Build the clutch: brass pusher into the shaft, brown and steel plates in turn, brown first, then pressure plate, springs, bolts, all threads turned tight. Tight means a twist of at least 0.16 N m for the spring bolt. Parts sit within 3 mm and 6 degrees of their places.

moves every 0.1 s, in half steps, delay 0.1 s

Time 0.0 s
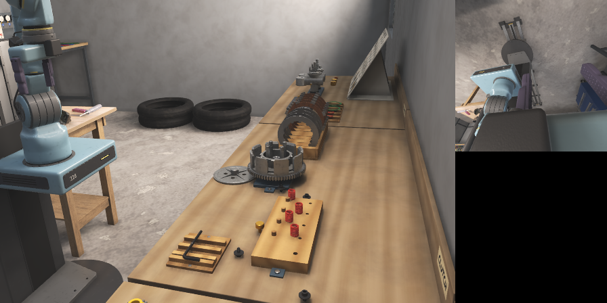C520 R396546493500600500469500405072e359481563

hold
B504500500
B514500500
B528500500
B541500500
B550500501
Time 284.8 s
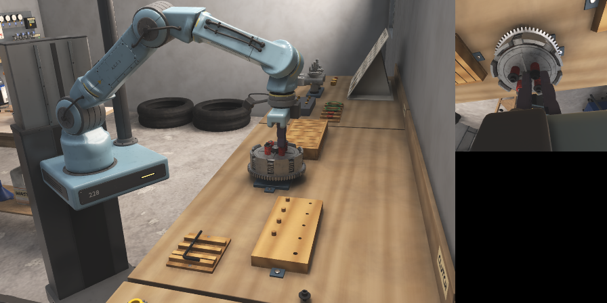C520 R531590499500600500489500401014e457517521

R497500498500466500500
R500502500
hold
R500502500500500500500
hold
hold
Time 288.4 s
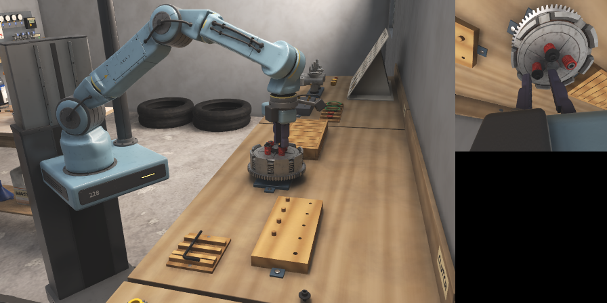C520 R533590496500600500443500582026e465520535

R508500506500394500500
R506500509500394500500
R504500511500394500500
R502502511500394500500
R499502512500394500500
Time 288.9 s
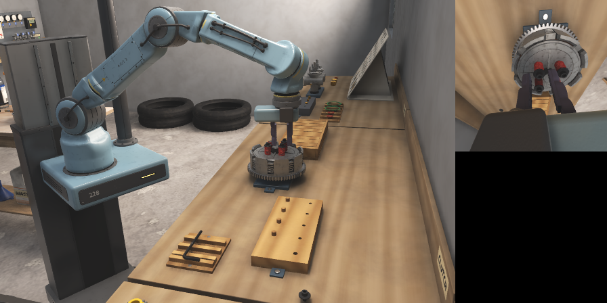C520 R534590498500600500400500495026e462519529

R496504512500394500500
R494506511500392500500
R491506508500394500500
R491504506500394500500
R492504501500418500474
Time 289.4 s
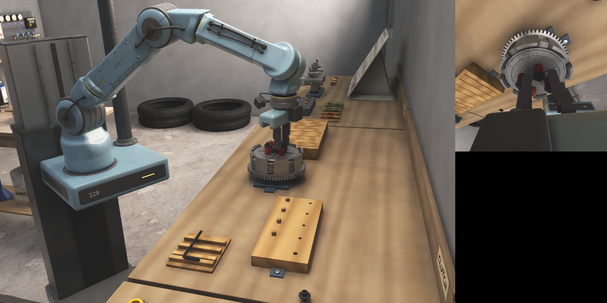C520 R533592501500600500452500412026e459517524

R495502496500462500500
R500500497500514500500e498500496
R504500498500562500500
R505500496500590500500
R505500496500596500500
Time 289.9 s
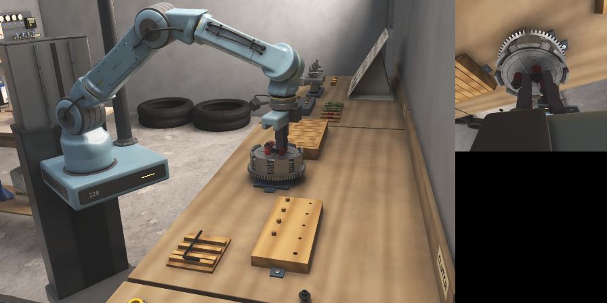C520 R533592500500600500433500426018e459518524

R504500495500596500500
R504500495499596502500
R502500494500598500500
R500500493500596500500
R500500493502598501500
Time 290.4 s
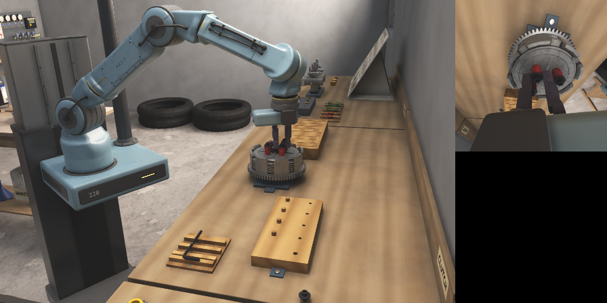C520 R533592498500600500400500510018e462519530

R498500493500596500500
R496500495500590500500
R496500495500584500500
R495500496500580500500
R495500496500576500500
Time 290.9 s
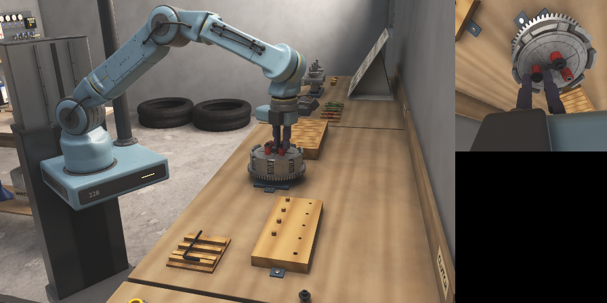C520 R532592496500600500441500581018e465519535

R495500496500574500500
R494500498500576500500
R494500498500576500500
R494500501500576500500
R494500501500576500500
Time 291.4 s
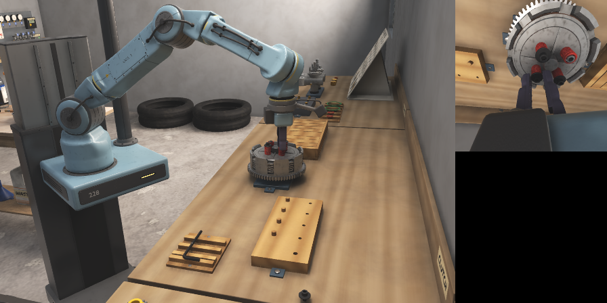C520 R531592496500600500508500600018e467520540

R494500501500576500500
R494500501500560500500
R497500500500528500500
hold
hold
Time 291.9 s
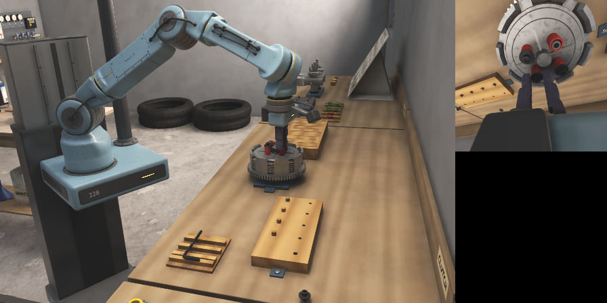C520 R530592496500600500548500588018e468521544

R500500500500502500510
R500500500500502500505
hold
hold
R500498500
R498486499
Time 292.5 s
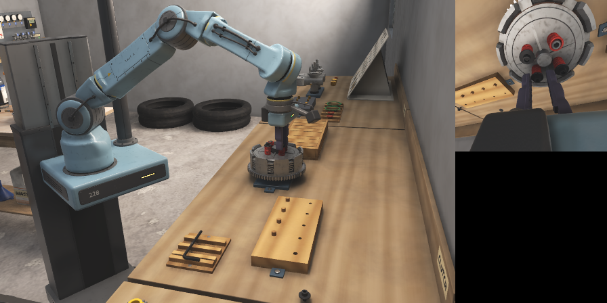C520 R530592496500600500548500588023e468521544

R497472490498500499500
R496470458492502491500e484484481
R495478422486504482500
R493488398482506477500
R494496391480506473492
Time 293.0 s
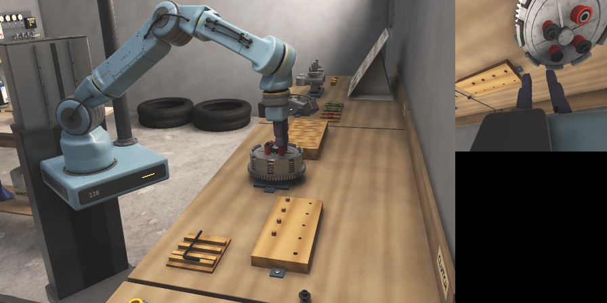C520 R529586481511599491551502586023e464518538

R493500385479506472500
R493498385480506473500
R491498384479506472500
R493498385479506472500
R493500385479506472500
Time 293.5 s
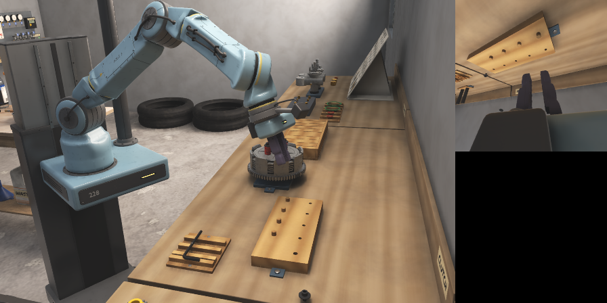C520 R527585450535589471557505582015e460518525

R493504385481506471500
R492506387481504471500
R490510386480504470500
R491522391483504473500
R490532393485504474500
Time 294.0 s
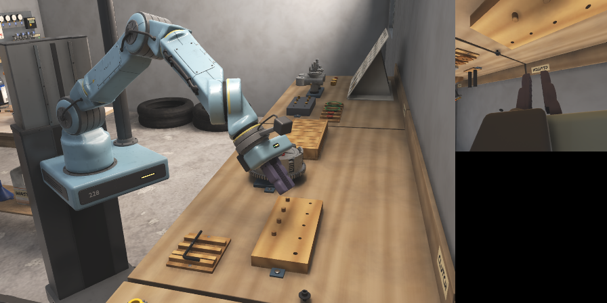C520 R524588419554571455562503579015e452525504

R492542397485504477500
R491550401485504479500
R491556408489502482500
R491552418490502483500
R494538438492502487500
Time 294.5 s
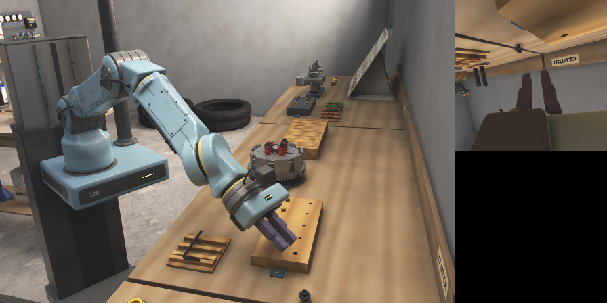C520 R522601393564554445565501576015e442545481

R495524459496500492500
R499512482498500496500
R499506494500500497500
hold
hold
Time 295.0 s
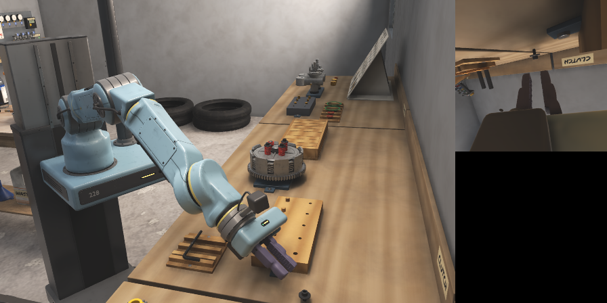C520 R521604388566551444565500576015e440552477

hold
hold
R502500501
hold
R502500501
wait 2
R505504496
R512510491
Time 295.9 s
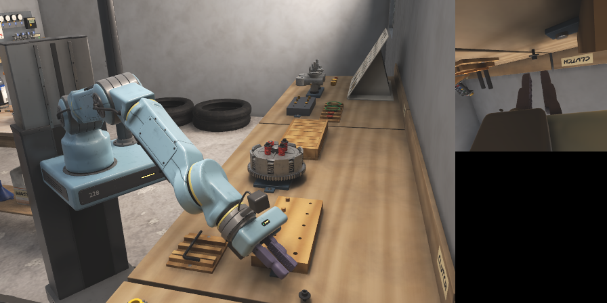C520 R522604388566550444565500576015e441553477

R517516490
R517514490498500499500
R514512491
R512512491
R508506496
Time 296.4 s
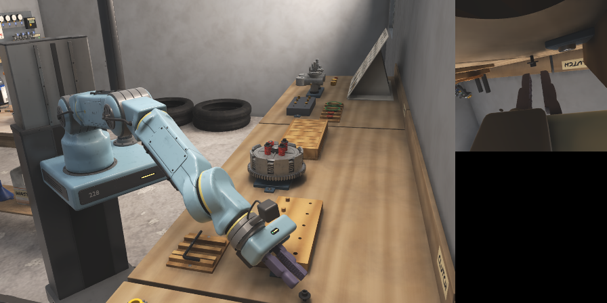C520 R526608385566550444565500576015e446564478

hold
hold
hold
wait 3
R498500499
hold
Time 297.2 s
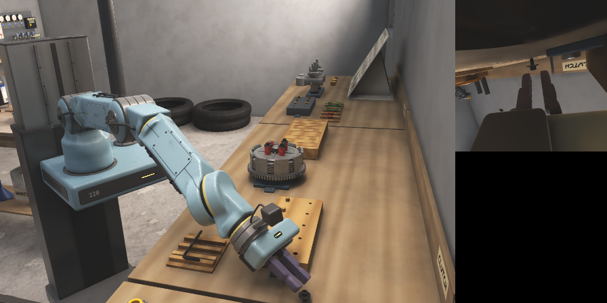C520 R526608385566550444565500576015e446564478

hold
hold
R505502496
R508506496
R510510497
R508506496
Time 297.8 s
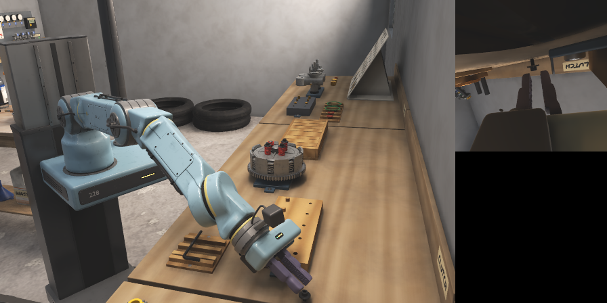C520 R528609384566550444565500576015e447569478

R506504499
hold
hold
hold
R501502498500500500485
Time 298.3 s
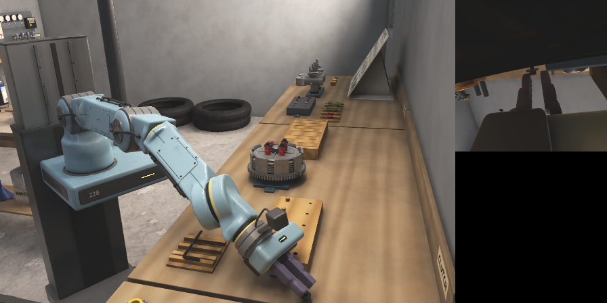C520 R528609384566550444565500576015e448571478

hold
hold
hold
hold
hold
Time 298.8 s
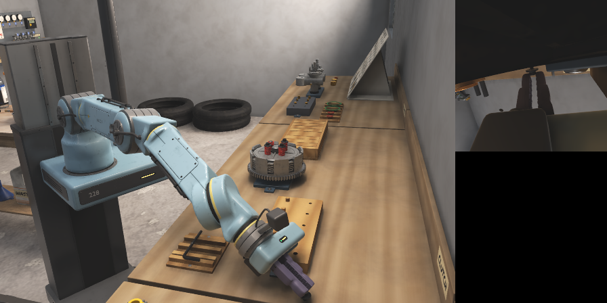C520 R529609384566550444565500576008e448572478

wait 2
R495488504
R491468508
R492436521499492502500
R493418532502484504500
R496404539504476505500
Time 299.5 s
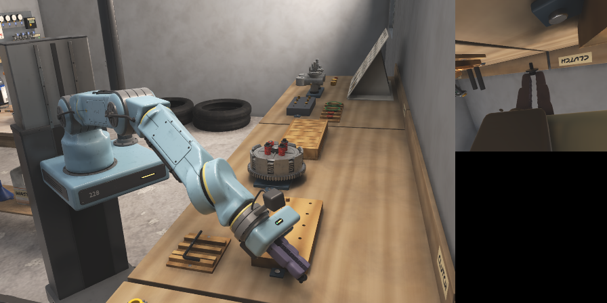C520 R527597388569551448560501580008e445555479

R500402547502472507500
R502406554502470507500
R504410565504468505500
R503424580504466505500
R503440594502466504500
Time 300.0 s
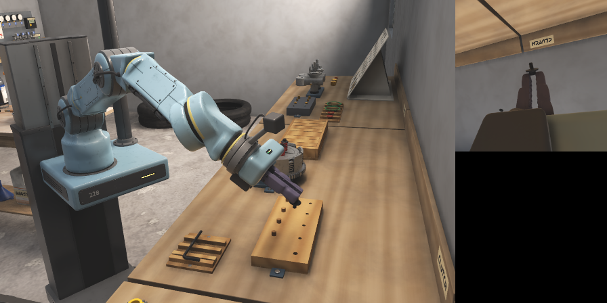C520 R527573405578556470535501594008e440534485

R502458606503468502500
R501474610503468502500
R501484613503468502500e465440527
R503488614502470501500e467448525
R501492613502470501500
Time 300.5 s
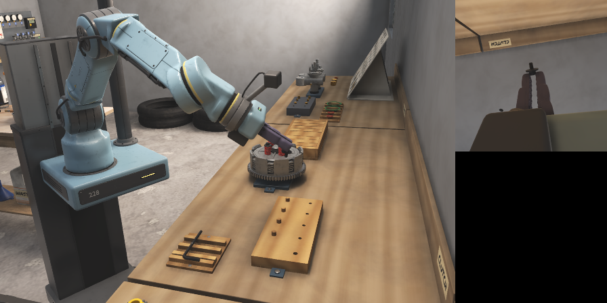C520 R527565435582557495506501600008e430515493

R502496616503468500500
R502498616502470497500
R499502616502470497500
R500504614502470497500
R501508613502470497500
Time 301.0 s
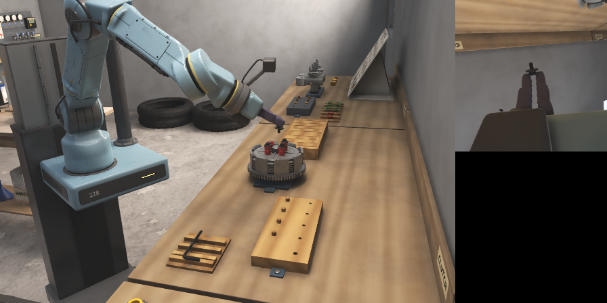C520 R528565467581555519478500597008e424506500

R501514613502470497500
R500520612502470497500
R499536606502474497500
R499550599504476495500
R499562586502480494500
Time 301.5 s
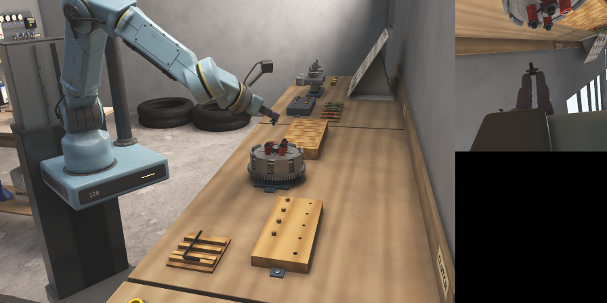C520 R528573497575552540453499588008e424505501

R499564572501484496500
R499550552501488498500
R499532532501492498500
R499514514
R499504504
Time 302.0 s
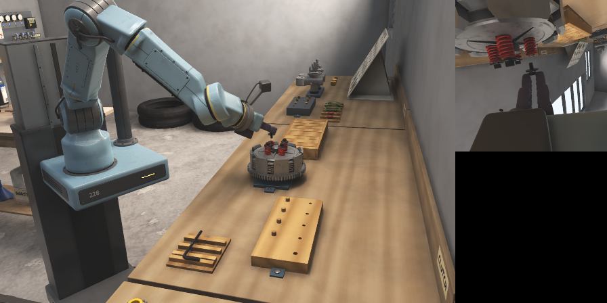C520 R527585509573549548445500583008e426511496

hold
hold
hold
R500504500
R499508502
R499510502e497508490
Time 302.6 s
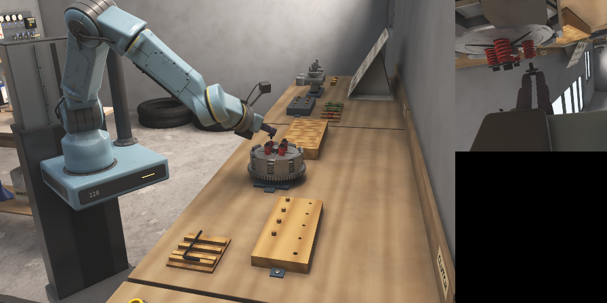C520 R527586510573549548445500583008e427511495

R498510499e498508489
R498510499e500506493
R500510503e504506495
R502510501e504506495
R500500500
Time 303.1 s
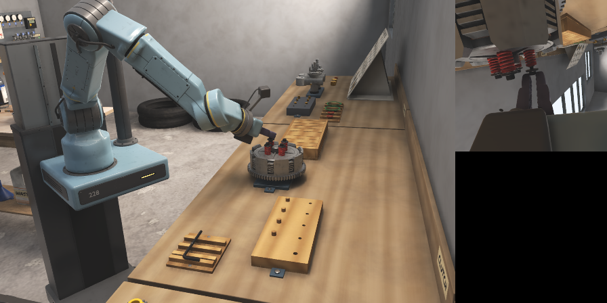C520 R527588509573549548445500584008e426513493

hold
hold
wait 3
R502500501500500500510
R502500501500500500507
hold
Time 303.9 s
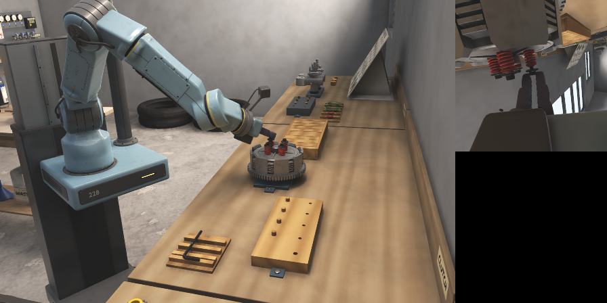C520 R527588509573549548445500584011e427513494

hold
hold
R500492500498498503500
R500480497494496505500
R500482497474488511500
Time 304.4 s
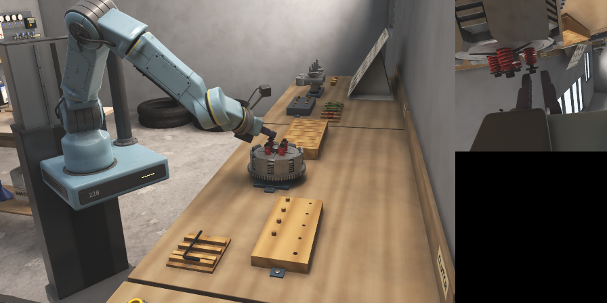C520 R527586509571552548444501583015e427510496

R498494496452476522500
R498496499440468528500
R498498499440462528500
R500498500441458529500
R503500502443448530500
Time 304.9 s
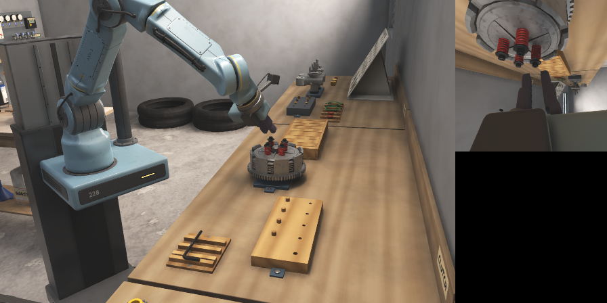C520 R527585509543585530419521555015e438502518

R504502505443434530500
R502504504449424529500
R501504506456412530500
R498504506465404524500
R498506506478398516500
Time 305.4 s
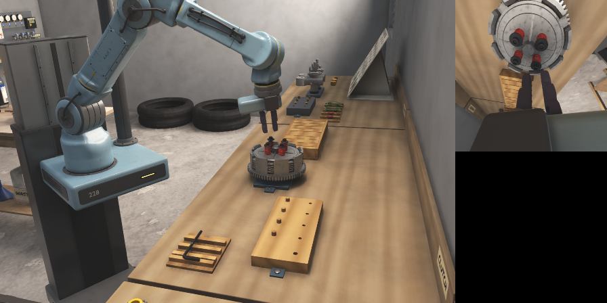C520 R527585510506600505403507475015e450507528

R496504505487394510500
R496504502494394505500
R495502504497394500500
R495502504501392498500
R493502502501394498500
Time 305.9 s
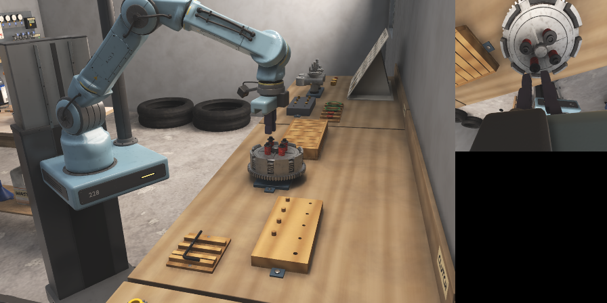C520 R526585511500600500471500404015e450509523

R493502500500394500500e488506469
R494500501498394499500
R495502496500394500500
R495500496500392500500
R496502495501394498500
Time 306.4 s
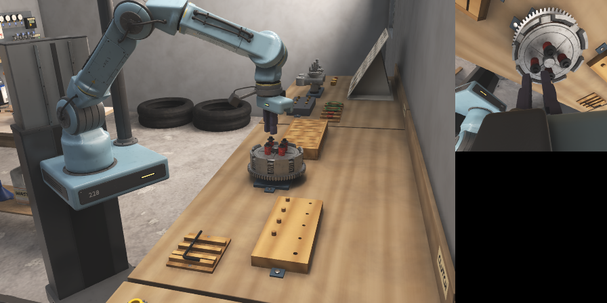C520 R524586511499600500566500425015e447510516

R496502495501398498500
R496502495498400499500
R498502496498398499500
R499502494500398500500
R500502493500398500500
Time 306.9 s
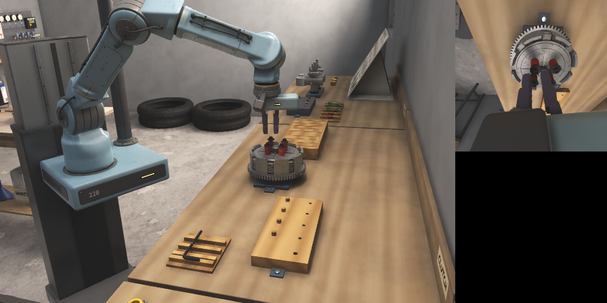C520 R523586509500600500599500513015e446513510

R502502494501402498500e497518473
R504502495501408498500
R504502495500432500500
R501500498500458500500
R500500500500480500500
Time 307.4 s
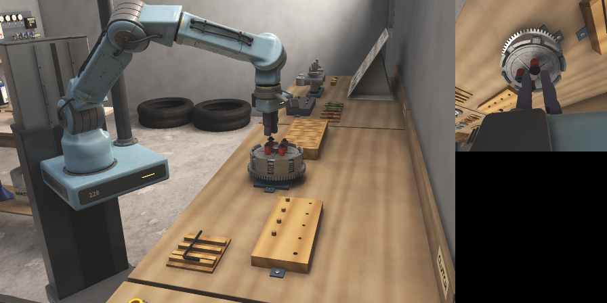C520 R524587508500600500566500575015e445516505

R500502497500494500500
hold
R500500500
hold
R500506500
R500512500
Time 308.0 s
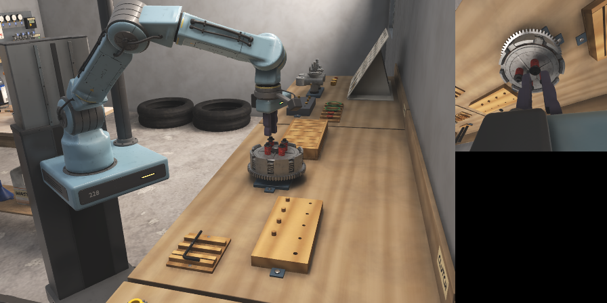C520 R524587508500600500564500577015e445517505

R502514501
R503512502
hold
hold
R500500500500500500485
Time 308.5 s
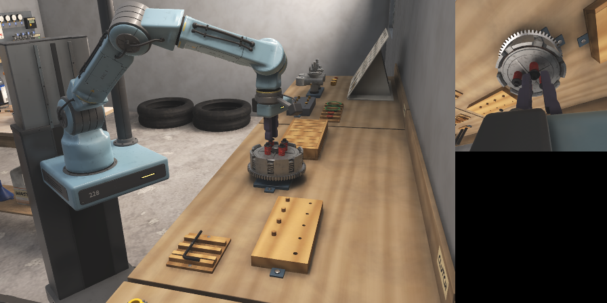C520 R525590508500600500564500577015e446518505

hold
hold
hold
hold
hold
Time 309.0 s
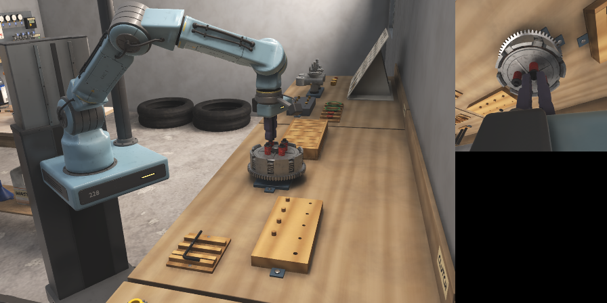C520 R525590508500600500564500577009e446518505

R499500502500542500500
R498500503500586500500
R498500503499600502500
R499500504500602503500e504492515
R499500504502602501500
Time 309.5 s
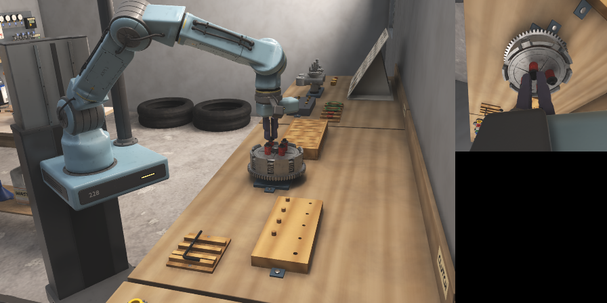C520 R524590509500600500598500517009e447515508

R499500504500600500500
R502500504499600502500
R502500504502602501500
R502500504500606500500
R503500502499606502500
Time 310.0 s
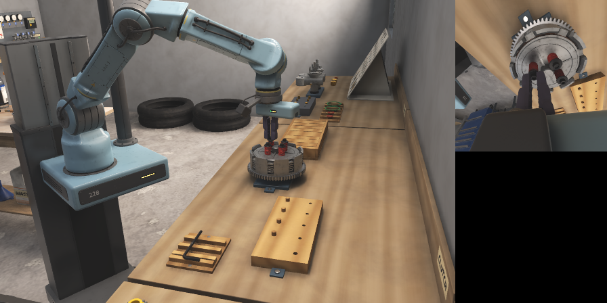C520 R525590510501600500569500428009e448512515

R503500502500606503500
R504500501502604501500
R504500501500606500500e507496520
R504500501499608502500
R506500499502608501500
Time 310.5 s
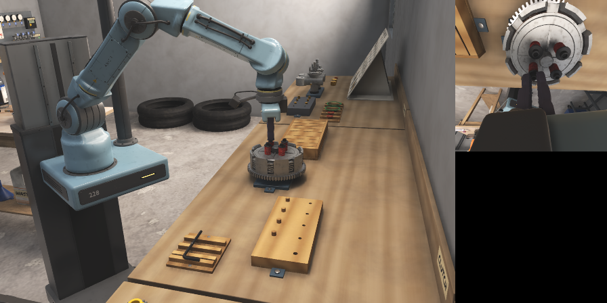C520 R526590510500600500475500403009e450510521

R504500498500610500500
R504502498500610500500
R502502497502612501500
R502502497502610501500
R501502496499610502500
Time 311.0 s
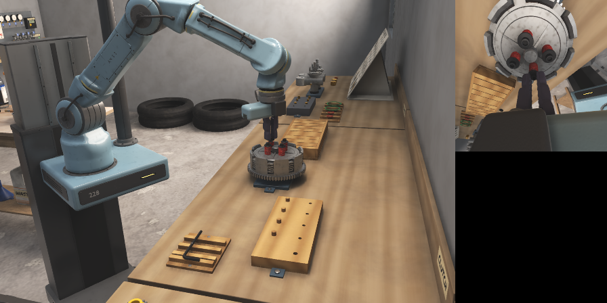C520 R526590509500600500404500473009e453509529

R501502496500612500500
R501502496500612500500
R498502496500610500500e509500519
R498502496500610500500
R497502498500610500500
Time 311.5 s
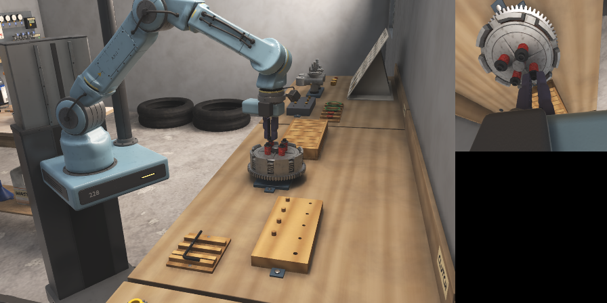C520 R526590508500600500430500571009e456509536

R497502498500612500500
R496502499501610498500
R496502499500610500500
R496502499500612500500
R496502502500610500510
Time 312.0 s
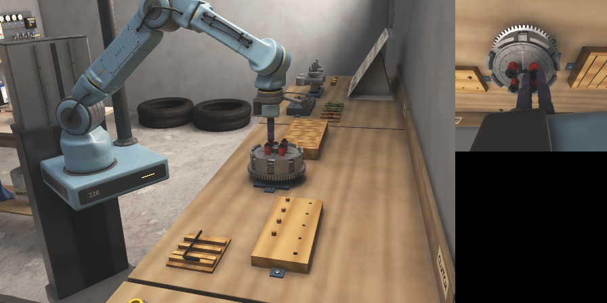C520 R525590508500600500528500596009e459510545

R497502500500576500505
R498500499
R500500497500468500500
R502498497500416500500
R505498496500394500500
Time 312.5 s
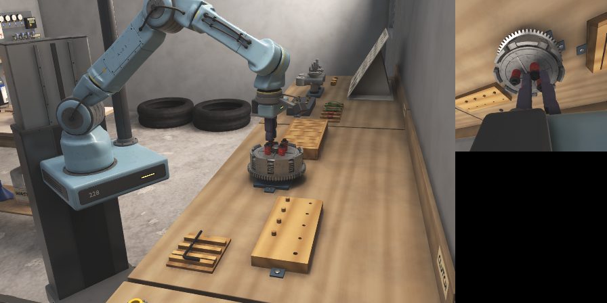C520 R525590508500600500532500595014e459510545

R507498498500390500500
R507500500500388500500
R506500502500390500500
R505500504500390500500
R504500505500388500500e489500464
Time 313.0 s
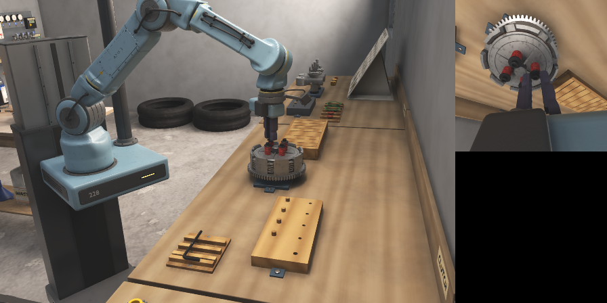C520 R526590508500600500433500574014e457510537

R504500505500390500500
R504500505500390500500
R502500507500390500500
R500500507500388500500
R498500506500388500500
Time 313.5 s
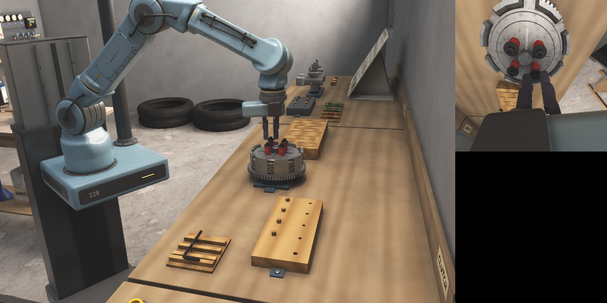C520 R527590509500600500402500478014e454510529

R498500506500390500500
R496500505500390500500
R494500505500390500500
R492500504500390500500
R494500501500390500500
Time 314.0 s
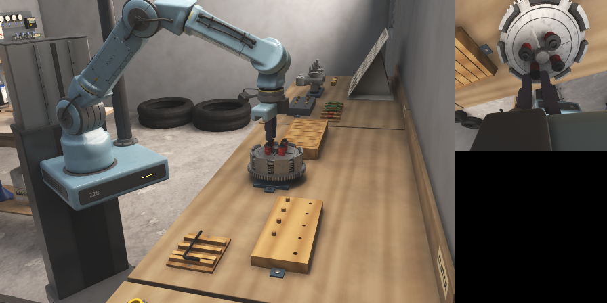C520 R526590511500600500471500404014e451510522

R494500501500394500500
R493500500500394500500
R494500498501394498500e487506468
R495500496501396498500
R495500494498394499500
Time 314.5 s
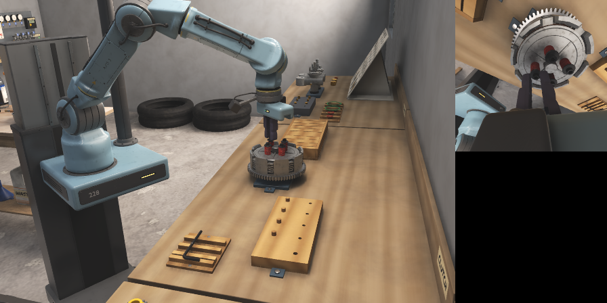C520 R524590510500600500566501425014e448512515

R496500495498396499500
R498500493500396500500
R499500494500398500500
R501500496501400498500
R502500494501398498500
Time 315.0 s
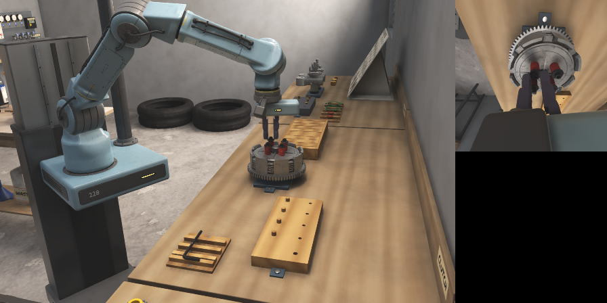C520 R524590509500600500599500513014e446514509

R502502494500398500500e494528461
R502500497500400500500e494546441
R504500495501422498486e495546446
R504500498501462498500
hold
